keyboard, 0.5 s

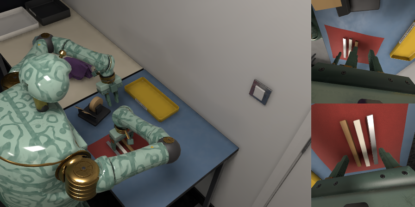R -90 1221 880, -4 100 7, -77 1 -64, 82. L -142 1110 1036, 15 97 -20, 78 0 63, 30. Base. Camera 1282, 4 73 68, 100 -5 0

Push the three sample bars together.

R> f8 z21
